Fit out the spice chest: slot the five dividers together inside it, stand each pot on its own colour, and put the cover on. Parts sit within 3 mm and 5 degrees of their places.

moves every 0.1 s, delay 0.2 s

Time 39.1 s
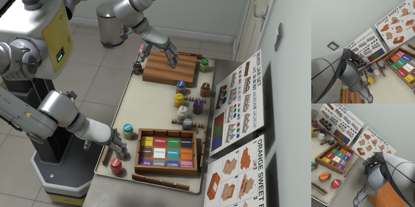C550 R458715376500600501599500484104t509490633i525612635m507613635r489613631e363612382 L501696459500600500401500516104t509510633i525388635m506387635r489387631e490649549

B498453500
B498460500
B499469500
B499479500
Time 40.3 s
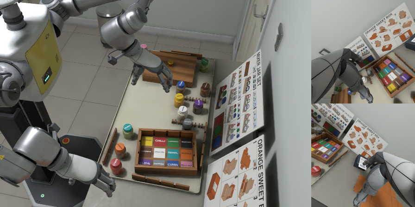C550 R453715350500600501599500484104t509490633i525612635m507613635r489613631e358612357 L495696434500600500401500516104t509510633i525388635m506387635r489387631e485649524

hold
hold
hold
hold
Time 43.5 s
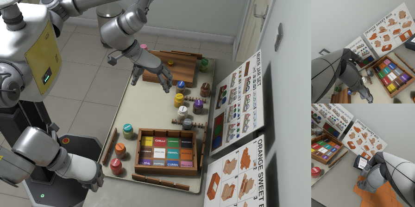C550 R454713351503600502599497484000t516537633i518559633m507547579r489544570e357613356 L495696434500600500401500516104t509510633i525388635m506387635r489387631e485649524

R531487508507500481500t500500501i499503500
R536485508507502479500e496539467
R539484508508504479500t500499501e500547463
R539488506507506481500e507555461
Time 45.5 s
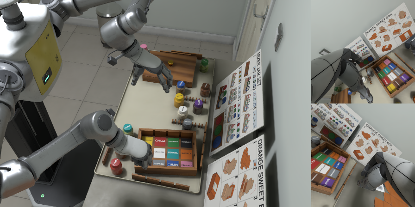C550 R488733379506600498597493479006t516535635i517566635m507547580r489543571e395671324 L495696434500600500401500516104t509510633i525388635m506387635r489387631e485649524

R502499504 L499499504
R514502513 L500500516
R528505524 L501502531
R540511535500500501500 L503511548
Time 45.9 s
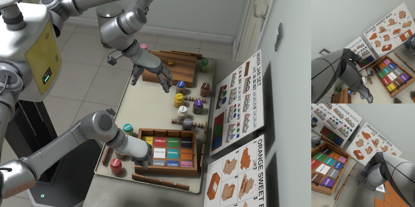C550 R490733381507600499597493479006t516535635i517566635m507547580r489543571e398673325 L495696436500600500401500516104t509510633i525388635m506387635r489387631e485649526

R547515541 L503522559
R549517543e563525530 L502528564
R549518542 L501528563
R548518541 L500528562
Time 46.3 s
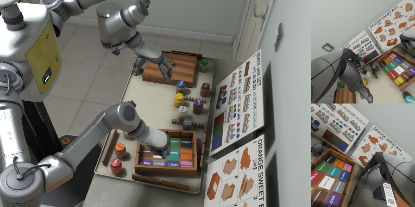C550 R509740396505600499598495479006t516535635i517566635m507547580r489543571e423683334 L497704458500600500401500516104t509510633i525388635m506387635r489387631e486654549

R548519541 L501530561
R548521541 L502532561
R549522541e542520547 L502532559
R549522540e539516550 L501531550
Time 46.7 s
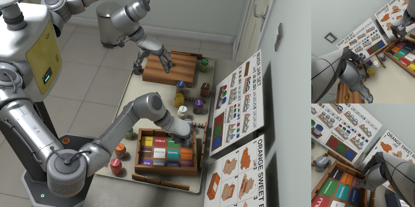C550 R529748413504600499598496479006t516535635i517566635m507547580r489543571e443693351 L498717483500600500401500516104t509510633i525388635m506387635r489387631e479662575

R546523538 L500527539
R539523532500499498500 L500517521
R530521524 L499507507
R518514512
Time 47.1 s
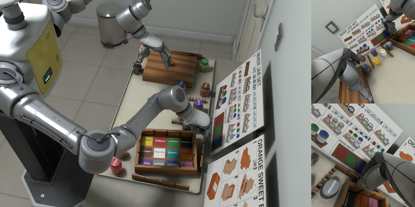C550 R549758430504600499598496479006t516535635i517566635m507547580r489543571e458699372 L498728500500600500401500516104t509510633i525388635m506387635r489387631e470667591

R506506503
R500501499
hold
hold
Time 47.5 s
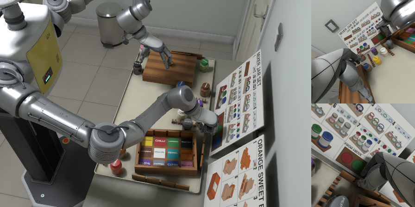C550 R554762433505600499598495480006t516535635i517566635m507547580r489543571e460702378 L498729500500600500401500516104t509510633i525388635m506387635r489387631e470667591

hold
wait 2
R498499497 L498499499
L498498498
hold
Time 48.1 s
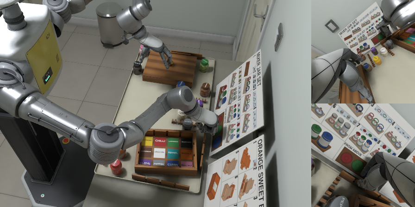C550 R554762433506600499598494480006t516535635i517566635m507547580r489543571e460702377 L498729500500600500401500516104t509510633i525388635m506387635r489387631e470667591

hold
hold
R497512501500501500500
R496523502
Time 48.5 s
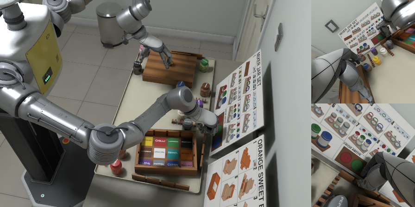C550 R554762433506600499598494480006t516535635i517566635m507547580r489543571e460702377 L498728500500600500401500516104t509510633i525388635m506387635r489387631e470667591

R496520501
hold
hold
L498499500
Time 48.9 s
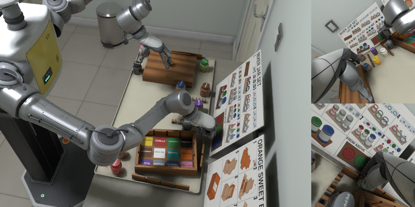C550 R553769433506600499597494479006t516535635i517566635m507547580r489544571e459707378 L498728500500600500401500516104t509510633i525388635m506387635r489387631e470667591

hold
hold
R499499500
hold
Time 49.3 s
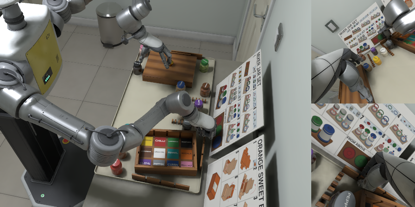C550 R553769433506600499598494479006t516535635i517566635m507547580r489544571e459707378 L498728500500600500401500516104t509510633i525388635m506387635r489387631e470667591

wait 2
R499500500t501505500i500499501
Rt501506500i500497501
Rt501506500i500496500
Rt501505500i501494500
Rt501505500i501494500
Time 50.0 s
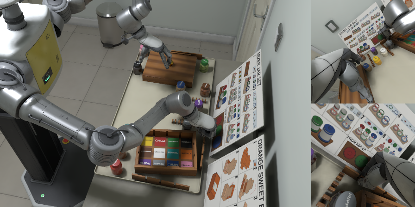C550 R553769434506600499598494479000t517540635i517564636m507547580r489543571e459707379 L498728500500600500401500516104t509510633i525388635m506387635r489387631e470667591

Ri501494500
Rt501506497i501493497
Rt502517493i503483492m500500497r500500497
R499497500t503527487i505475487
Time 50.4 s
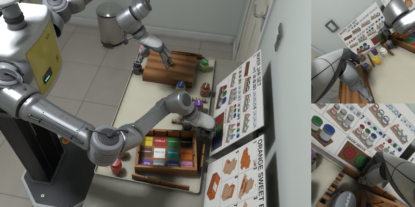C550 R553769434506600499598494479000t517542635i517560636m507547580r489544571e459707379 L498728500500600500401500516104t509510633i525388635m506387635r489387631e470667591

R498493500t503528487i505474487m500500496r500500497e502494501
R498485499t503527487m500500497r500500497
R498477499500499500500t503527488m500500497r500500497
R494470498500495500500t503526488m500500497r500500497
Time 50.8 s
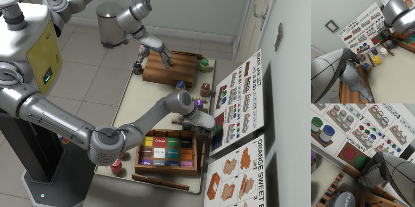C550 R553767434506600499598494479000t517544634i518559635m507547576r489544568e460705378 L498728500500600500401500516104t509510633i525388635m506387635r489387631e470667591

R487466497500489500500t503527488m500500497r500501497
R477469494500480501500t503527488m500500497r500501497e487477469
R469474492500472501500t503527488m500500497r500501497e481475462
R464481491500468500500t503527488m500500497r500501497e476478460
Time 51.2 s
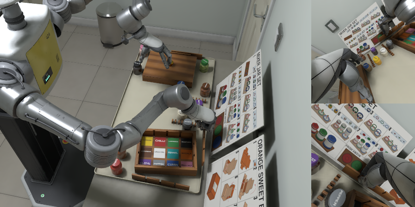C550 R548754433506600499600494495000t517543634i518559635m507547573r489544563e457697369 L498728500500600500401500516104t509510633i525388635m506387635r489387631e470667591

R462486491500466500500t503527488m500500497
R462491491500465501500t503527488m500501497r500501499
R463494491500465501500t503527488r500501499
R463496491500466501500t503527488
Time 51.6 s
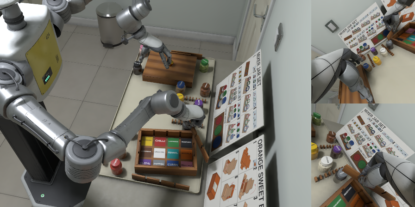C550 R533748429506600501591494541000t517543634i518559635m507548569r489546561e446688353 L498728500500600500401500516104t509510633i525388635m506387635r489387631e470667591

R463498491500466501500t503527488
R463500491500466501500t503527488
R463502491499465501500t503527488
R463505492499465500500t503527488
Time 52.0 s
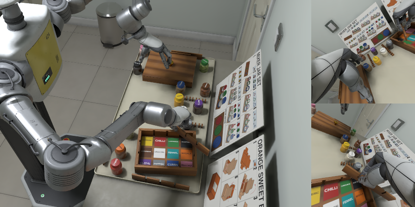C550 R518748425505600503561495579000t517543634i518559635m507549568r489546560e438678345 L498728500500600500401500516104t509510633i525388635m506387635r489387631e470667591

R464507493500466500500t503527488
R468510494501471501500t503527488
R475512495501477502500t503527488
R485510497500487501500t503527488
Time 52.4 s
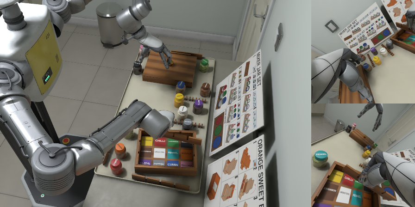C550 R504750422505600505519495598000t517543634i518559635m507549568r489546560e434679341 L498728500500600500401500516104t509510633i525388635m506387635r489387631e470667591

R494506500500495501500t503527488
R498502501t503527488
Rt503527488
Rt503527488
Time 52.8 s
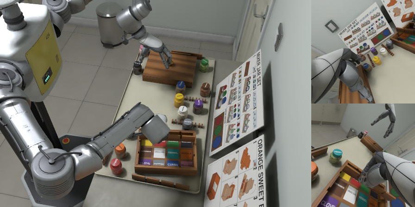C550 R500754421503600505507494600000t517543634i518559635m507549568r489546560e433682341 L498728500500600500401500516104t509510633i525388635m506387635r489387631e470667591

Rt503527488
R499500500t503527488
R499503499501500500500t503527488
R498507498503500500500t503527488
R498507498503500500500t503527488
R499505499t503527488
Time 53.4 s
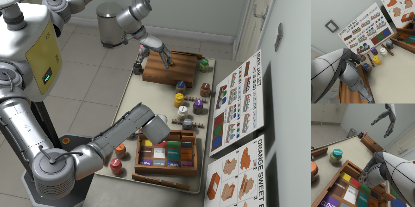C550 R500755421503600506507493600000t517543634i518559635m507549568r489546560e433683341 L498728500500600500401500516104t509510633i525388635m506387635r489387631e470667591

Rt503527488e504499503
R500501501t503527488
R500501501500500498500t503527488
R499504500t503527488
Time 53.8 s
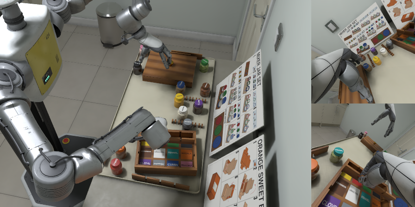C550 R500757421502600509507491599000t517544634i518559635m507549568r489546560e433684341 L498728500500600500401500516104t509510633i525388635m506387635r489387631e470667591

R498505500500500498500t503526488
R498505500t503526488
Rt503526488
Rt503526488
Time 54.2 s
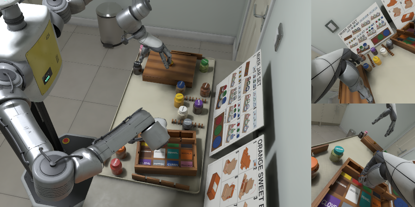C550 R500759421505600509507491599000t517543634i518559635m507549568r489546560e433685341 L498728500500600500401500516104t509510633i525388635m506387635r489387631e470667591

Rt503526488
Rt503526488
Rt502520492i503480491
Rt501507498i501493498
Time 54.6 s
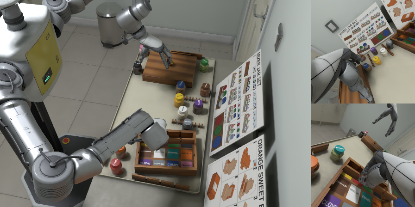C550 R500759421505600509507491599000t517544634i518559635m507549568r489546560e433685341 L498728500500600500401500516104t509510633i525388635m506387635r489387631e470667591

R499497500t500499500i498500500
R499491501i493504501
R500485501t500497500i498503500
R500482501i499502500
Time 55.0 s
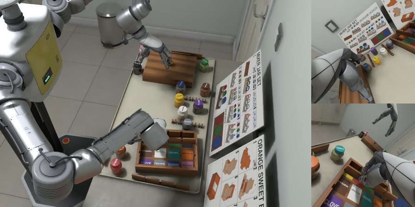C550 R500758421505600509507491599000t517543634i520560636m507549568r489546560e432684341 L498728500500600500401500516104t509510633i525388635m506387635r489387631e470667591

R499483500t500497500i499503499
R498489500t499496500i498504500m500500501r500500501
R498495500t499495500m500500502r500498505
Ri499501500m500499508r500497507
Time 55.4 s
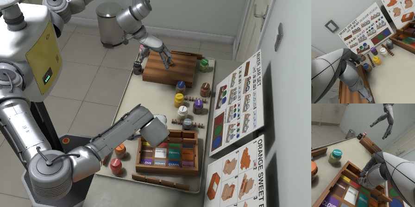C550 R500752421505600509507491599000t517539634i518563635m507549568r489546560e432682340 L498728500500600500401500516104t509510633i525388635m506387635r489387631e470667591

Rm500499505r500497507
Rm500499507r500499506
Rm500500506r500500504
hold
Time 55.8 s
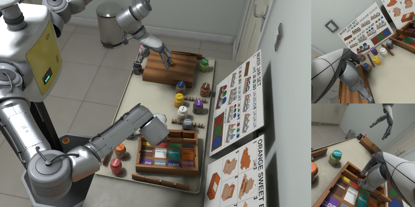C550 R500752421505600509507491599004t516536634i517565635m507547575r489543568e432682340 L498728500500600500401500516104t509510633i525388635m506387635r489387631e470667591

R499500501r500500501
Ri500501500m500500501r500500501
hold
hold
